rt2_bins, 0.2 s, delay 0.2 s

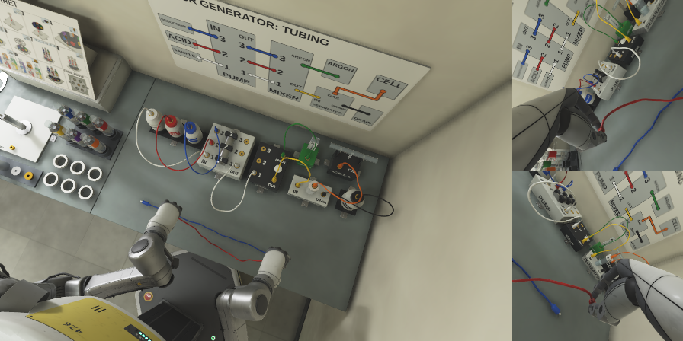R 405 -250 147, 15 -35 -92, 97 23 7, 0, tips 17 39 134, 24 61 135, 7 49 67, -12 47 60. L 355 143 151, 3 39 -92, -100 -2 -4, 0, tips 17 -41 135, 17 -63 136, 7 -48 68, -11 -47 61. Base. Camera 399 -164 1231, 20 12 -97, 50 -87 0

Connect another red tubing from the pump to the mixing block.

0 137 142 131 154 122 118 255 128 128 128 128 128 128 128 128 128 128 128 128 140 121 132 107 123 127 255 129 128 127 128 128 128 128 128 128 128 128 128 128 128 128
